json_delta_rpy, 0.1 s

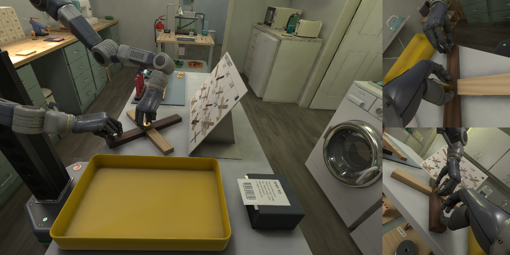R 380 -181 843, 46 21 -86, 78 36 50, 12, tips 15 34 124, 24 60 126, 6 60 125, -10 40 66, -21 39 60. L 480 -99 841, 0 0 -100, 46 89 0, 28, tips 16 -25 124, 24 -68 125, 6 -68 126, -10 -43 56, -22 -42 51. Base. Camera 616 -716 1276, 6 81 -58, 100 -2 6

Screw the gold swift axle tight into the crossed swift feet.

{"right": {"grip": 0.23}, "left": {"position": {"x": -0.1, "y": 0.5, "z": 0.4}, "rotation": {"roll": 0.1, "pitch": 0.1, "yaw": 11.2}, "grip": 0.34, "thumb": {"thumb_x": -1.1, "thumb_y": -0.3, "thumb_z": -0.5}, "little": {"little_x": 0.0, "little_y": -1.0, "little_z": -1.0}}}
